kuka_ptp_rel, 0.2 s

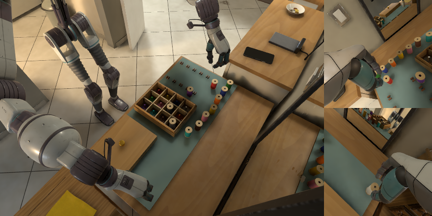R joints 59 42 -38 64 60 -57 -10, 859 -438 95, -2 0 -100, 96 26 -2, 42, tips 22 27 154, 30 89 155, 5 89 154. L joints 78 47 -73 94 51 -60 41, 796 215 184, -1 0 -100, -99 17 1, 13, tips 21 -42 153, 30 -74 154, 6 -75 154. Torso joints 543. Camera 1025 -485 899, -32 41 -85, 79 61 -1

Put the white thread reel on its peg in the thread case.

R: PTP_REL {A1 -0.91, A2 -0.53, A3 -0.07, A4 -0.64, A5 -0.99, A6 1.60, A7 0.27}
R: GRIP(42.1)
L: GRIP(12.3)
